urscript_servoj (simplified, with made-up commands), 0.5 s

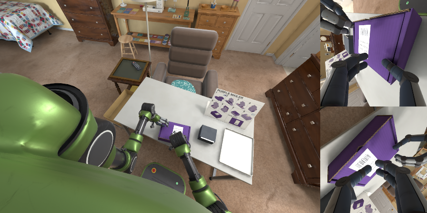R joints -48 -7 104 -19 -99 -15, 395 50 850, 49 36 -80, 25 82 52, 8, tips 0 -13 145, 12 12 147, -12 12 146. L joints 10 -4 94 10 -90 -90, 452 159 827, 14 -76 -64, -12 63 -77, 31, tips 0 27 146, 12 -21 147, -12 -21 147. Torso joints 698. Base. Camera 94 32 1690, 49 24 -84, 44 -90 0
right: servoj([-0.8375, -0.1285, 1.8148, -0.3355, -1.7227, -0.2641])
right: rq_move(239)
right: set_thumb([0.000, -0.013, 0.145])
right: set_index([0.012, 0.012, 0.147])
right: set_middle([-0.012, 0.012, 0.146])
left: servoj([0.1745, -0.0686, 1.6362, 0.1776, -1.5668, -1.5626])
left: rq_move(192)
left: set_thumb([0.000, 0.027, 0.146])
left: set_index([0.012, -0.021, 0.147])
left: set_middle([-0.012, -0.021, 0.147])
set_torso([0.698])
set_base([0.000, 0.000, 0.0000])

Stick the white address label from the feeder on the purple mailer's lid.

right: servoj([-0.7398, 0.3563, 1.2308, -0.5622, -1.8759, -1.0465])
right: rq_move(238)
right: set_thumb([0.000, -0.013, 0.146])
right: set_middle([-0.012, 0.012, 0.147])
left: servoj([0.1837, -0.0662, 1.6029, 0.1771, -1.5382, -1.5768])
left: rq_move(205)
left: set_thumb([0.000, 0.021, 0.145])
